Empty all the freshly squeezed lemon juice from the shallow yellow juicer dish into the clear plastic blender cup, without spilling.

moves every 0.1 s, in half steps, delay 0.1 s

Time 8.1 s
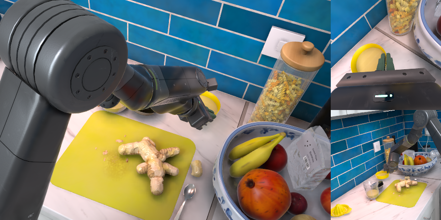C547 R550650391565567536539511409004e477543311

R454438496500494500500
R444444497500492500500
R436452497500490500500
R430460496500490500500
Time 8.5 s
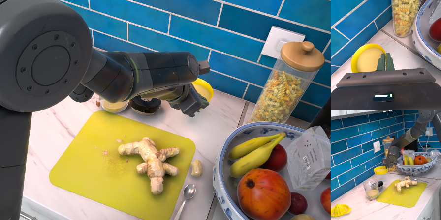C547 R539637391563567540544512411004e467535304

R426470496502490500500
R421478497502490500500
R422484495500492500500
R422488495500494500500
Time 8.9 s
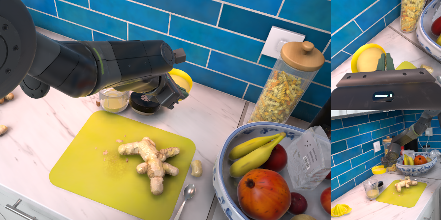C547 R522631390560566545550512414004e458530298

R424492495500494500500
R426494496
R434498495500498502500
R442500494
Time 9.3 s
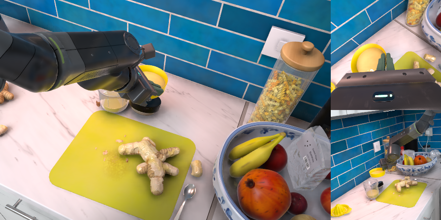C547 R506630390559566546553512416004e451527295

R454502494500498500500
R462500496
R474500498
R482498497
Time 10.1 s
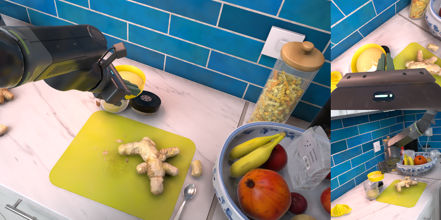C547 R494630389558567547554511417004e447527294

hold
hold
hold
hold
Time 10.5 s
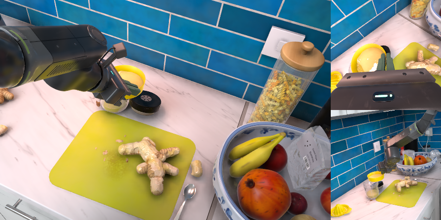C547 R494631389558567547554511417004e447527294

hold
hold
hold
hold
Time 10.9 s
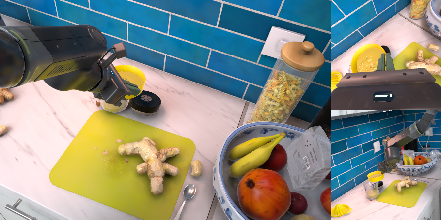C547 R494631389558567547554511417004e447527294

hold
hold
hold
hold
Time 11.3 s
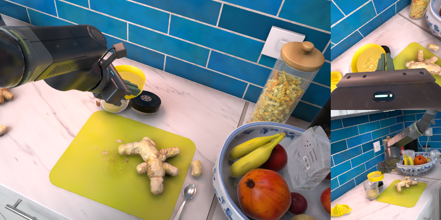C547 R494631389558567547554511417004e447527294

hold
hold
hold
hold
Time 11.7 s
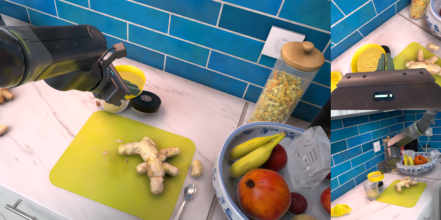C547 R494631389558567547554511417004e447527294

hold
hold
R498496498500500502500
R498494498495500503500
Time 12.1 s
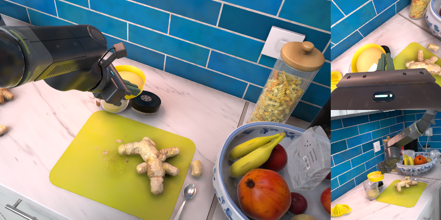C547 R494631389558567547554511417004e447527294

R498490498492500499500
R500486498491500492500
R498482498490500486500
R498478500489500484500
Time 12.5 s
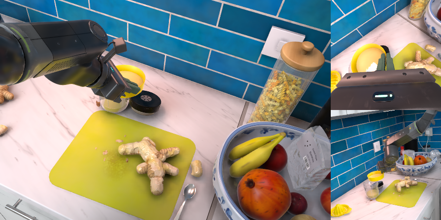C547 R494628389560568542554504416004e446527294

R498476502487500484500
R498478502485502483500
R496478501485502483500
R496480501487500484500
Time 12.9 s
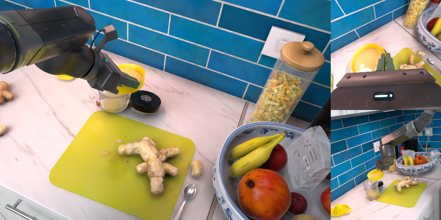C547 R494624390569564534553488416004e444527297

R496480501489500484500
R496482501488500486500
R496484501488500486500
R496486501488500486500
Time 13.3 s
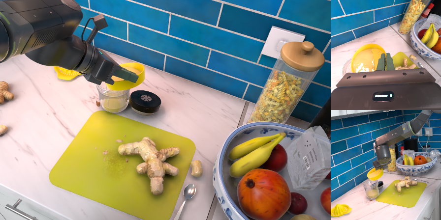C547 R493620391576559528551473418004e442528299

R493486503490500488500
R493486503490500488500
R494486501490500486500
R493486503490500486500
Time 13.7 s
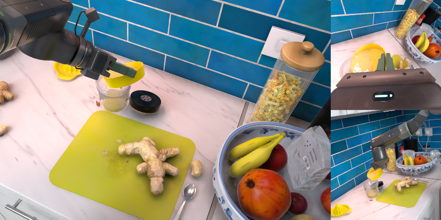C547 R492617392581553523548461421004e440529303

R493486503488500488500
R493488503488500488500
R493488505488500486500
R493488505488500486500
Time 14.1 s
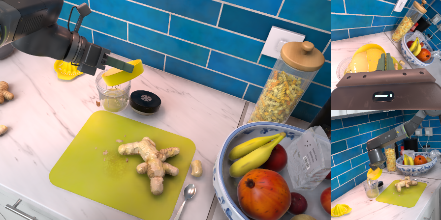C547 R490615393586547519543449426004e438531306

R491488505488500486500
R491488503488500486500
R491488505488500486500
R491488505489500484500
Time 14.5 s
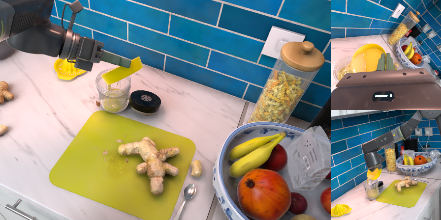C547 R488612394591539515537438431004e436533311

R491490507487500484500
R488490508487500484500
R488490508487500484500
R487492508485500481500
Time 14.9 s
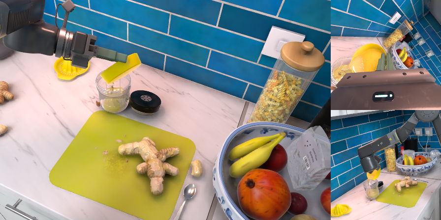C547 R486610397595528511529427439003e434536316

R486492510483500479500
R486492512481500479500
R484492513481500479500
R482494513482502477500
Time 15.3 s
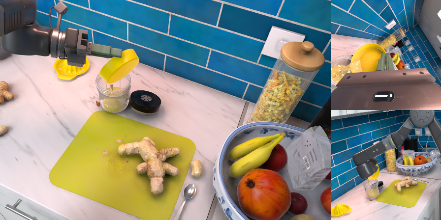C547 R483609400599515508517415450003e431541323

R479496515480500476500
R479498517480500476500
R479498517480500476500
R479496517480500476500
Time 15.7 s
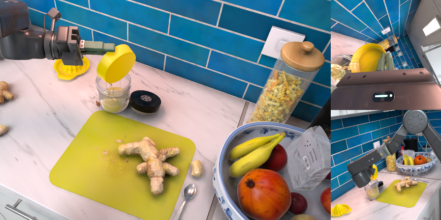C547 R478608404600498506500407464003e426547330

R479496515480500476500
R479496515482500477500
R481498515483500481500
R488500512486500486500
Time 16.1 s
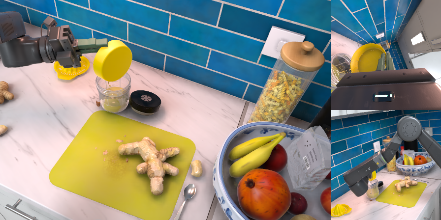C547 R473608408598482508484404479003e423553336

R493498505491500490500
R498498500497500495500
R500498498498500498500
hold
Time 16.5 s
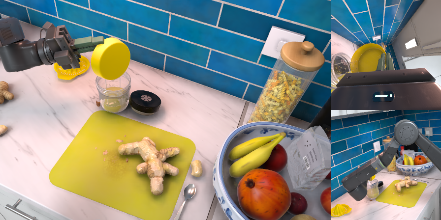C547 R472608409597476509478404484003e422555338

hold
hold
hold
hold
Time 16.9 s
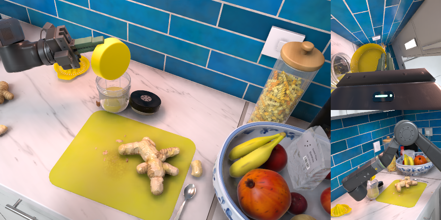C547 R472608410597476509477404485003e422555338

R503498496
hold
hold
hold
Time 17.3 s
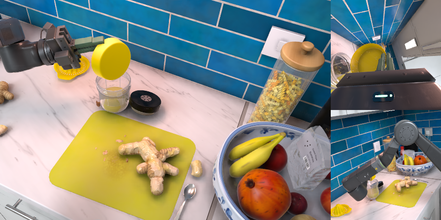C547 R472608409597476509477404485003e422555338

hold
R505500495502500502500
R508500491505498505500
R513498486510498512500
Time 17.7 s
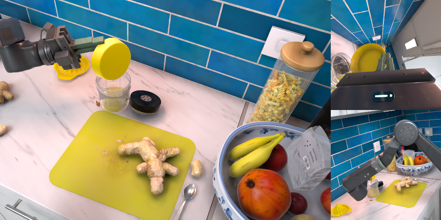C547 R472608409597477509479404484003e423554337

R520498479517500519500
R526500476522500526500
R529500474524500528500
R529500474524500528500
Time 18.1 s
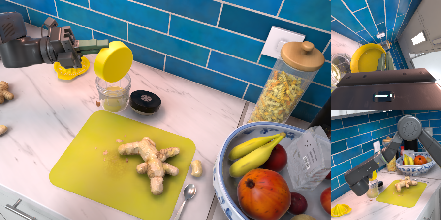C547 R477609405599491508494405470003e426547331

R529500474524500528500
R535500475526500529500
R541502474526500527500
R549504476524500526500
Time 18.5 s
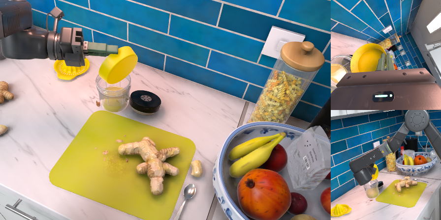C547 R484609400599511508513413452003e432540322

R552506478524500528500
R556508481526500529500
R560510482526500529500
R564512482524500528500
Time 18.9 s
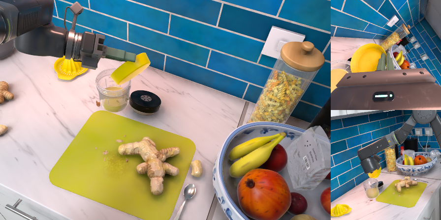C547 R496611396595530512530428437003e439534313

R565516485524500526500
R567518487526502527500
R567520487526504527500
R567520487526504527500
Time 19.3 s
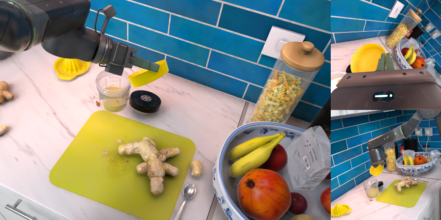C547 R511615393587546518542450424003e448532307

R564524491526504527500
R562530492526504527500
R562538494526504525500
R560546496526506525500
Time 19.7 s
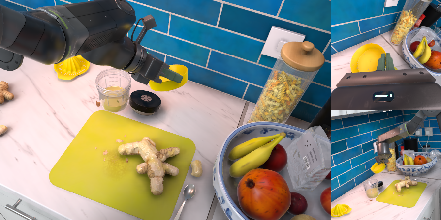C547 R525622391577558525547475415003e456532304

R558554496526506525500
R559564498526506525500
R561574500525506522500
R562580502520508515500
